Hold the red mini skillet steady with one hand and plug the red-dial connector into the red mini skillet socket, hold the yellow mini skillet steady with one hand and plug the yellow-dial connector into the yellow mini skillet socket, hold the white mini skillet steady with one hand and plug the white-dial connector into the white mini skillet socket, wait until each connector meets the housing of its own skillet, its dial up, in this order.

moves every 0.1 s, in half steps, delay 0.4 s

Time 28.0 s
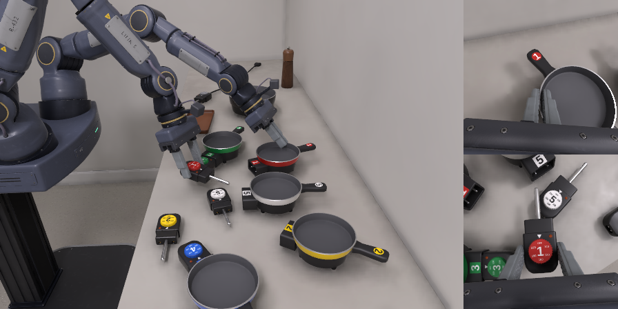C528 R469617448529595486456500410049e408497449 L530618482560576474463498407006e434539532

R524502509500444506500
R523506511499448504500
R520508508499456504500
R511508507499468503500
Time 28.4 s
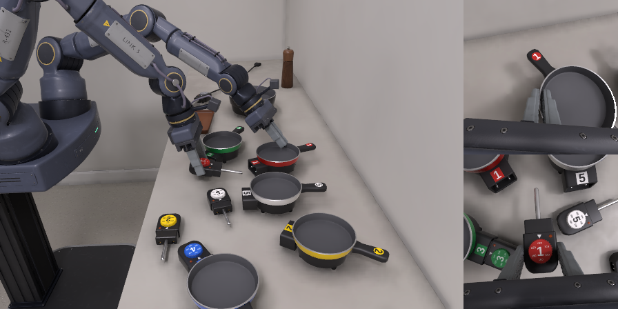C528 R475615449527596499497500400049e409500433 L530618482560576474463498407006e434539532

R508506504498480501500
R503502503500490500500
hold
hold
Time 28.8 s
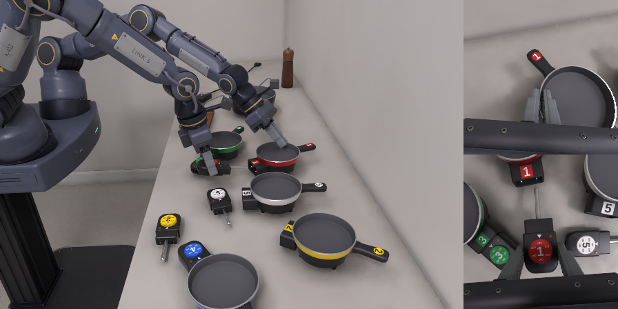C528 R479617451522597507531500405049e413507424 L530618482560576474463498407006e434539532

hold
R506502504
R513508508501498497500
R516514509502498493500
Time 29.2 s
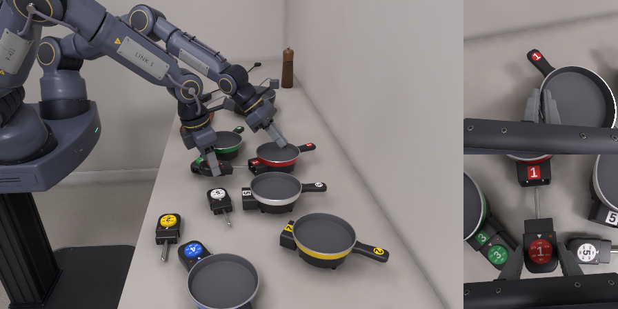C528 R480618451521597508537500407049e414509422 L530618482560576474463498407006e434539532

R518518509504500486500
R515520507506500481500
R513522506507500478500
R513518508509500482500
R516512509506500487500 L496514501
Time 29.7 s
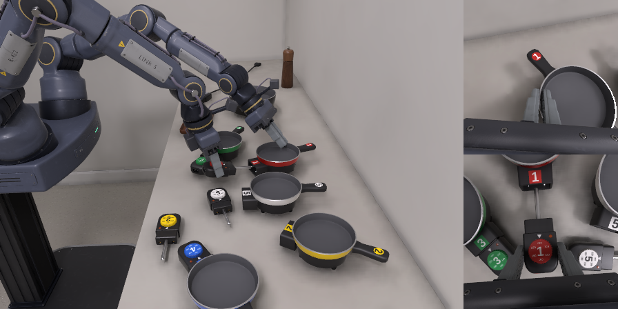C528 R483620452523597509538500407049e416510423 L530618482560576474463498407006e434539532

R520506510504500492500 L496518501
R523500511 L496522501
R526500514 L496524501
R526500514 L494528500
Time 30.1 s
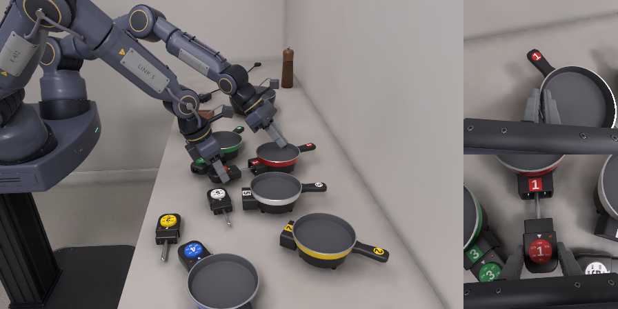C528 R486624454536592514537500407049e417512423 L530618482560576474463498407006e434539532

R522498514 L489530499
R520498516 L486532496
R523498517 L484532495
R523498517 L482532496
